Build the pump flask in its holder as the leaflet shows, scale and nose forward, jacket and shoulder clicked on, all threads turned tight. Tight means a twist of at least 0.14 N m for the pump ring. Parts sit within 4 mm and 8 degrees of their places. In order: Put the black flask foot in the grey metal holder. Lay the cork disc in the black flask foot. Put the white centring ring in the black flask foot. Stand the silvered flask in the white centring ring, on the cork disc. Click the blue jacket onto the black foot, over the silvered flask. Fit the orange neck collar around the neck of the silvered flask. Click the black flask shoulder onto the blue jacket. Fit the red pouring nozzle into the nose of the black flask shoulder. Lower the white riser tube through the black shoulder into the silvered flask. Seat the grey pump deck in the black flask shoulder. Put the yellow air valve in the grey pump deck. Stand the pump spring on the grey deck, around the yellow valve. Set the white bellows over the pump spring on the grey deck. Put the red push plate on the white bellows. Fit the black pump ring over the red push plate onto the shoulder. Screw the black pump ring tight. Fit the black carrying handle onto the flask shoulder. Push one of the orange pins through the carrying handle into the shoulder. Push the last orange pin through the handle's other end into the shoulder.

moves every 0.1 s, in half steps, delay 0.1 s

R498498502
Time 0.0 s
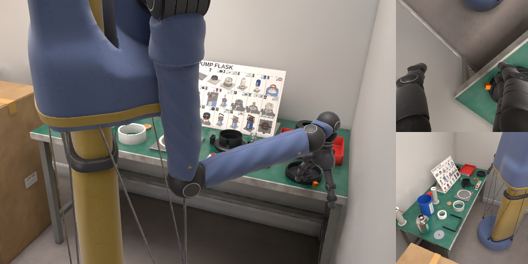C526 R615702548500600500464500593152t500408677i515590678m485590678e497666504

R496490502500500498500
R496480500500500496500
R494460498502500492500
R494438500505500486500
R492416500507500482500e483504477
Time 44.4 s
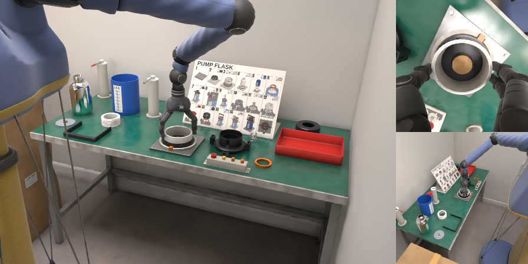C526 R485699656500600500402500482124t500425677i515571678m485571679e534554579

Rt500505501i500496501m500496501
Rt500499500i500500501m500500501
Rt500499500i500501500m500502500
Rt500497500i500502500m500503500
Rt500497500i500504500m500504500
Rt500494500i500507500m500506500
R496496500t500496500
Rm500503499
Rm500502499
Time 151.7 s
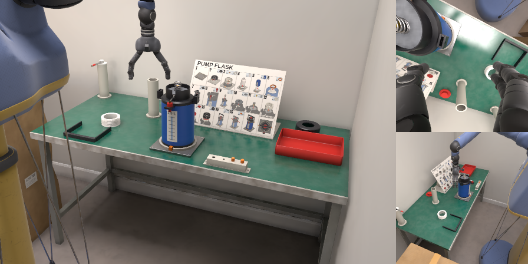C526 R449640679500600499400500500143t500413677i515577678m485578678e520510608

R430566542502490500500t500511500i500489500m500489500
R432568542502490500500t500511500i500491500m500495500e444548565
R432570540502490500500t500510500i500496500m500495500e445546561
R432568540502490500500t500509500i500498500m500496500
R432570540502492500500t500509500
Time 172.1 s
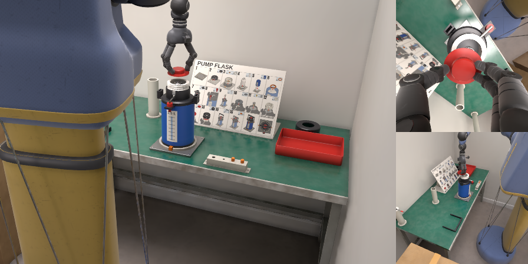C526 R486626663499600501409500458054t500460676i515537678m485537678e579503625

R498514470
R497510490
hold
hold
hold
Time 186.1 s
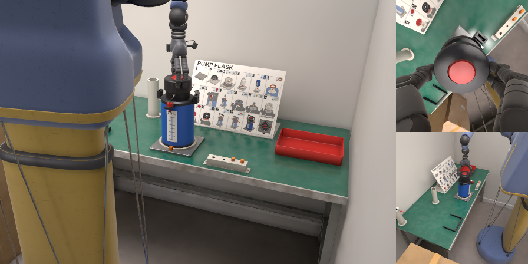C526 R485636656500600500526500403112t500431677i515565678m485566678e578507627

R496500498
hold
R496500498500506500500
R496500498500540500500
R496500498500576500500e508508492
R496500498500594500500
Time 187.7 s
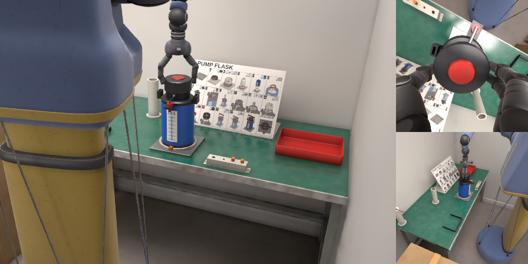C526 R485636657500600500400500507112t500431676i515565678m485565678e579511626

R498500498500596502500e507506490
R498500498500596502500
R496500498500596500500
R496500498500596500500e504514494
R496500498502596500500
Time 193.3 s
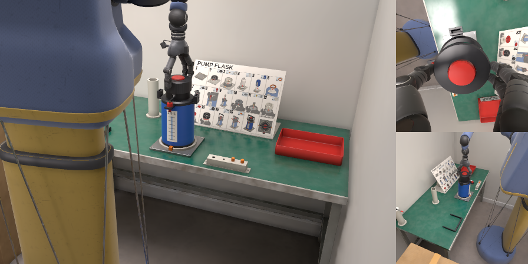C526 R485637657500600500554500584115t500431676i515568678m485568678e576503629

Rt500503502i500498501m500499501
Rt500509502i500494501m500495501
R496496498500504500500t500513502i500491501m500491501
R498498498500536500500
R498498498502572500500t500513500i500489500m500490500e506508492
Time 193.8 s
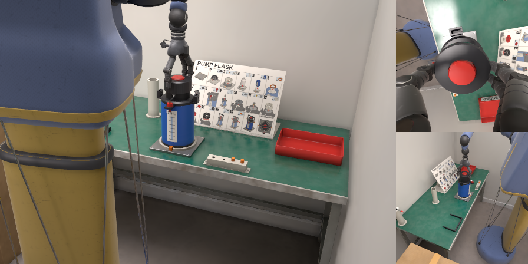C526 R485637657500600500557500582113t500432677i515567678m485567678e576503628

R498498498502590500500
R498498498500594500500
R498498498500596500500m500491501e504508494
R496498498500594498500
R496498498500594500500
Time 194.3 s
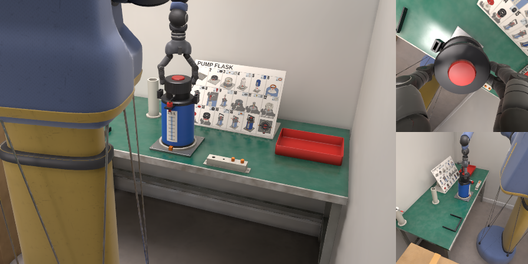C526 R485637657500600500599500511112t500431677i515566678m485566678e577505628

R496498498500594500500e511510491
R498498496500594500500
R496498498500594500500e504506494
R496498498500594500500
R496498498500594500500
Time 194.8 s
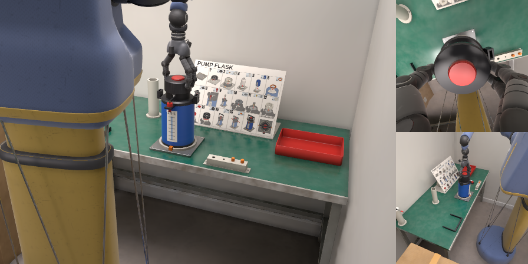C526 R485637657500600499572500430112t500431677i515566678m485566678e577506628

R496498496500594500500e506510492
R496498496500594500500
R496498498500594500500e506508492
R496498498500594500500
R496498498500594500500
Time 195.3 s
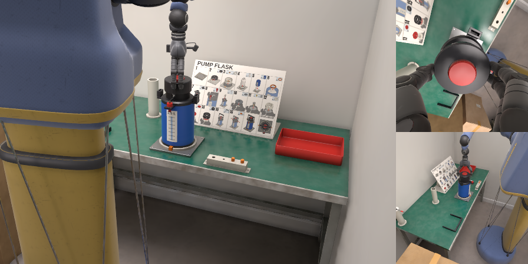C526 R485637657500600499491499400112t500431677i515566678m485566678e578508627

R496498498500594500500e504508494
R496498498500594500500
R496498498500594500500
R496496498500594500500e506508492
R496498498500594500500
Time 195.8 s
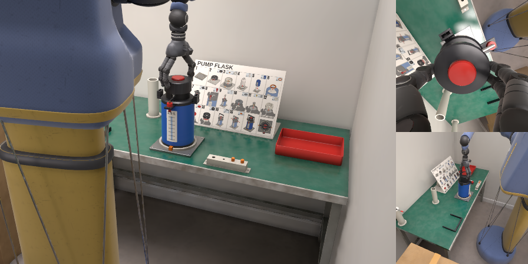C526 R485637657500600500417500444112t500431676i515566678m485566678e579510626

R496498498500594500500e504506494
R496496498500594500500
R496498500500594500500
R498498500500594500500e506508492
R498496498500594500500
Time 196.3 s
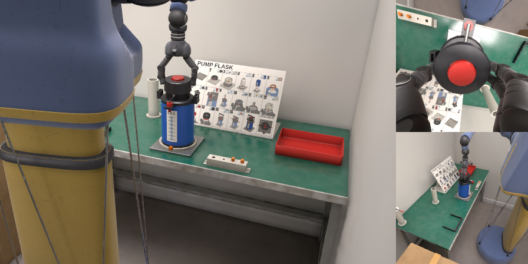C526 R485638657500600500404500528112t500431676i515566678m485566678e579512627

R496498498502594500500e506506492
R496498500502594500500
R498496500500594502500
R498498500500594502500e507508490
R498498498500592500500t500512501i500492501m500492501
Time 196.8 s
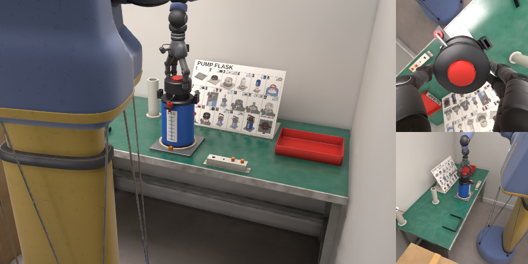C526 R485638657500600500461500592112t500431676i515566678m485566678e579514626

R496496498502566500500t500505500i500496500m500497500
R496496498502528500500t500499500i500501500m500501500
Rt500498500i500502500m500502500
Rt500497500i500503500m500503500
Rt500497500i500504500m500504500
R498498498t500496500i500505500m500504500
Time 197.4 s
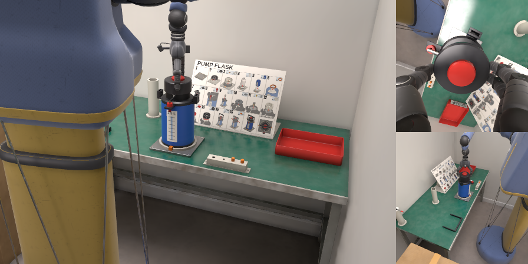C526 R485637657501600501499499600118t500428676i515568678m485568678e579514626

Rt500498500m500503500
Rm500502500
hold
hold
R496498498500472500500
R496498498500432500500e502498494
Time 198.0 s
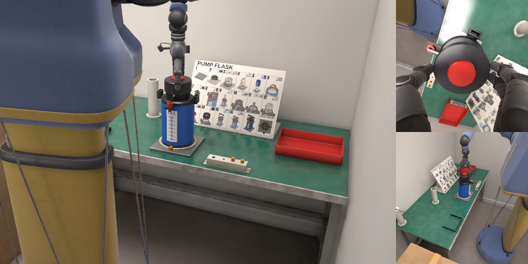C526 R485638657501600501496499600124t500425676i515572678m485572679e580514626

R498496500500410500500
R498496500500406500500e504492492
R496498498500404498500
R496498498500404498500
R496498498500404500500e504498492
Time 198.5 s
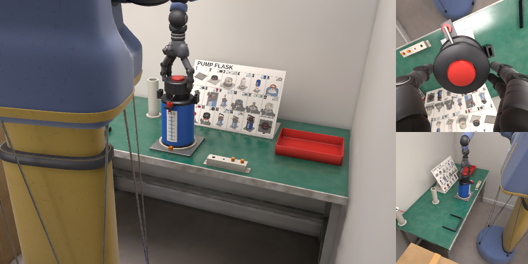C526 R485638657500600501423500564125t500425676i515573678m485572679e579513626

R498496498500406500500
R498496498500406500500
R498498498500404498500e500496498
R498498498500404498500
R496496498500406500500e502494494
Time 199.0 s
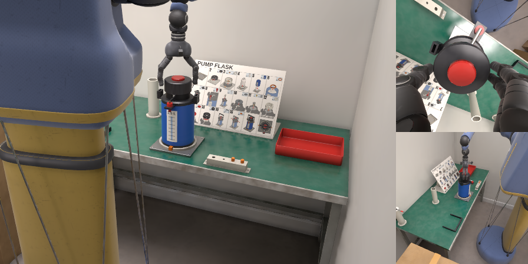C526 R485638657500600500402500480125t500425676i515573678m485572679e579511626

R496496498500406500500
R496498498500404500500
R498498498500404500500e504496494
R498498498500406500500
R498496498502406498500
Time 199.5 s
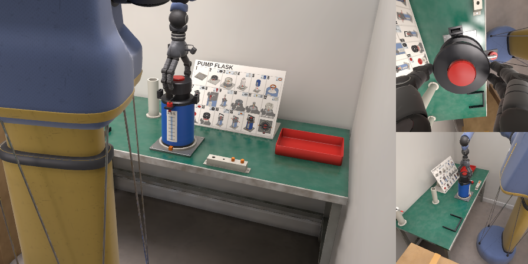C526 R485638657499600500454499411125t500425676i515573678m485572679e579510627

R498498498502404498500e502496496
R498496498500404500500
R496496498500404500500e500494496
R496498498500404500500
R498498498500406498500e502496498
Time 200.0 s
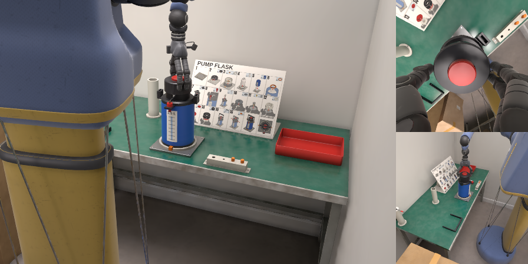C526 R485638656500600500541500409125t500425676i515573678m485572679e578508627

R498498498500406498500
R496498498500404500500e502494496
R498498498500404500500
R498496500500406500500
R498496500500420500500e500496496
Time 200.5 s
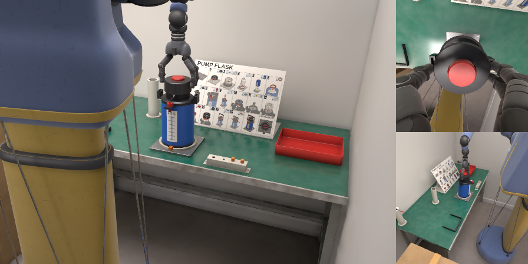C526 R485638656500600500597500475125t500425676i515573678m485572679e577506628

R498496498500456500500
hold
hold
hold
Rt500509500i500493500m500495499
Rt500514500i500488500m500489499
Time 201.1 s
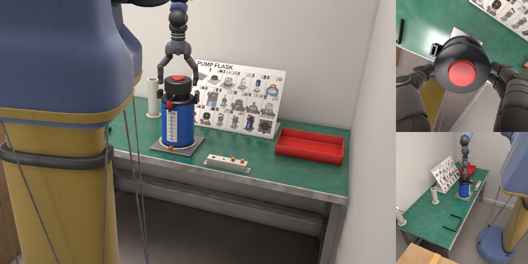C526 R485637657500600500600500503125t500425676i515573678m485572679e577505628

Ri500488500m500489500
Rt500499501i500500501m500500501
Rt500502501i500499501m500499501
Rt500505502i500498501m500497501
R496500498500514500500t500507501i500495500m500495500
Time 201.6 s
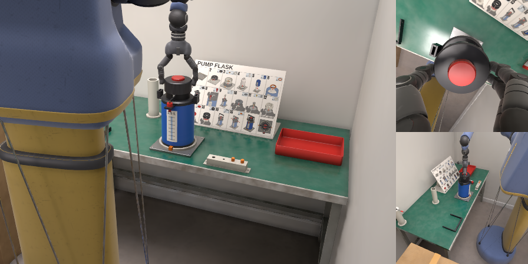C526 R485637657500600500600500503115t500430677i515567678m485568678e577505628

R496500498500552500500m500495500
R498500498500584500500i500495500e504510494
R498500498500596500500
R496498498500596498500
R496498498500596498500e506510496
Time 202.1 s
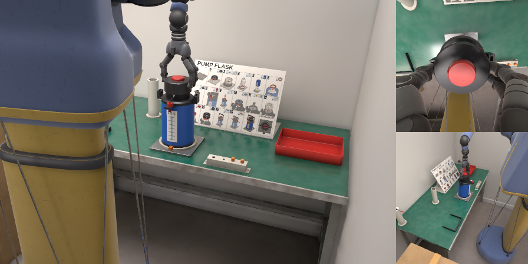C526 R485638656500600499584500445113t500431677i515566678m485567678e578506627

R496500498500596500500
R496500498500596500500e504508494
R496498498500596500500
R496498498500596500500e504508494
R496500498500596500500
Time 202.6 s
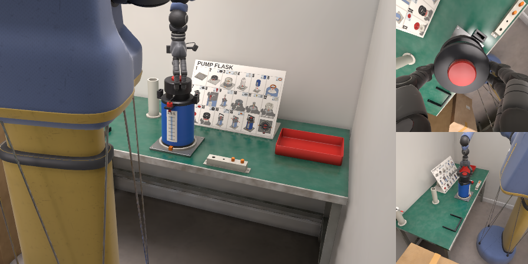C526 R485638656500600500509500400113t500431677i515566678m485567678e578508627

R496498500500596500500e506508494
R498498498500596500500
R498500498500596500500e504510494
R496498498500596500500
R496498500500596502500e504508492
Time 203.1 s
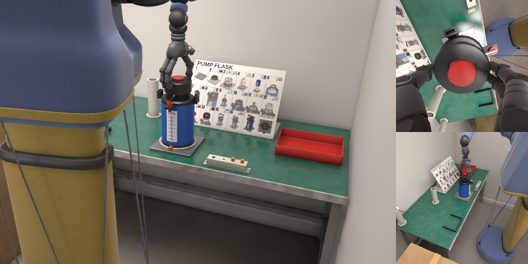C526 R485638657500600500427500431113t500430677i515566678m485567678e579510627

R498500500500596502500
R498498498500586500500
R496498498500566500500
R496498498500552502500e507502490
R498498498500548502500
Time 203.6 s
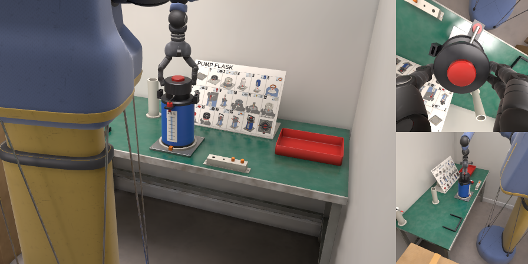C526 R485638657500600501400500501113t500430677i515566678m485566678e579512627

R496498498500546500500
R496498498500548500500
R498498498500548502500
R498498498500548502500
R498498500500548500500e504502494
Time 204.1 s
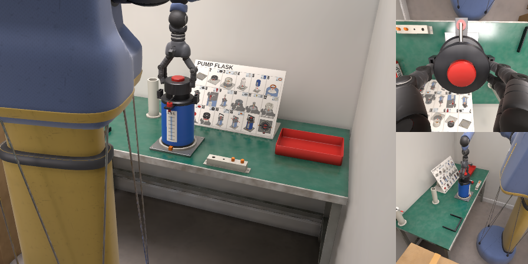C526 R485638657500600500410500543113t500431677i515566678m485566678e579513626

R496498500500550500500
R494496498500540500500
R496496498
hold
hold
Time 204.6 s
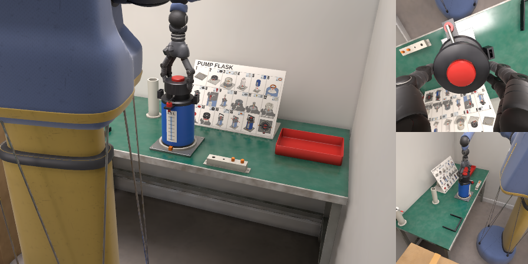C526 R485638657500600500427500568113t500430677i515566678m485566678e579513626

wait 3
Rt500503500i500498500m500498500
Rt500501500i500500501m500501500
Rt500499500i500502500m500502500
Rt500498500i500503500m500503500
Rt500497500i500504500m500504500
Rt500496500i500505500m500506500
hold
Rt500499500
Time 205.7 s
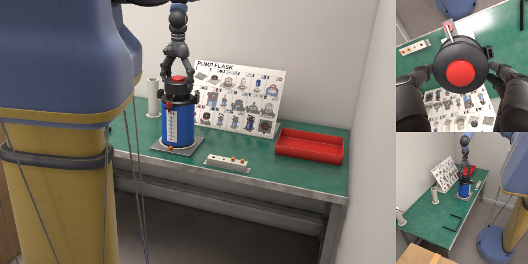C526 R485638657500600500427500568124t500425677i515571678m485571678e579513626

Rt500501500m500501500
hold
R496490498t500501500
R496478498
R496456500t500492500i500509500m500508500
R492432500t500485501i500513501m500517500e507458484
R468430502500498500500t500478497i500522496m500522496e485454509
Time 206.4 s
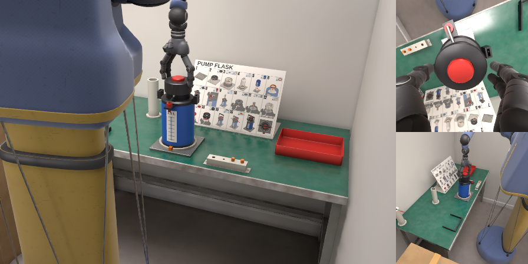C526 R485634657500600501427500568129t500424677i515575678m485575678e580511625

R427452512500494500500t500478491i500525489m500524489e453468554
R397478519498490498500t500481489i500521489m500518489e427482588
R389494522498488498500t500486491i500513492e417488594
R389504520500488500500e415500586
R395512518500490502500t500499499e414510578
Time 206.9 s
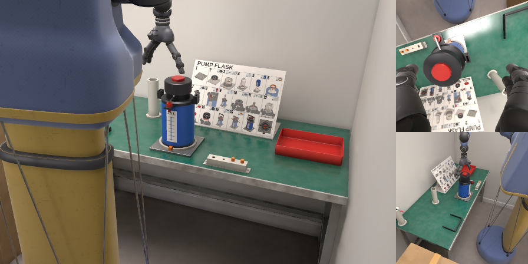C526 R466623660501600500423500564152t500392667i515606668m485606668e564502642

R403530515500490502500t500501500e414508572
R411552513500490502500e418524566
R417568514502492500500e423548562
R419574514502492500500e427562556
R419574514502492502500e429562548
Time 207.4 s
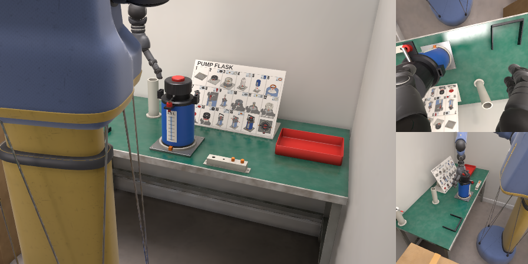C526 R441634665501600500417501556152t500391665i515608667m485608667e538506663

R419574514502492502500
R421574512502492502500
R419574512502492502500
R419572514502492500500e422560532
R419572514502492500500e418556528
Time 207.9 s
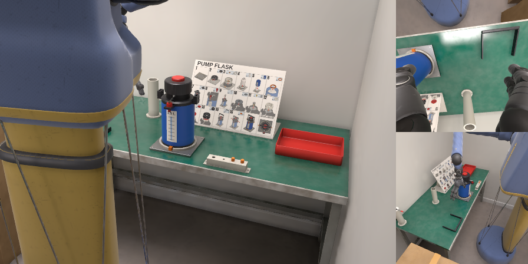C526 R419655669500600500413500550152t500391665i515608667m485608667e516523675

R421574514502492500500e423560522
R421574514502492502500e427562516
R421574514502492502500
R421574514502492500500
R421574516502492500500
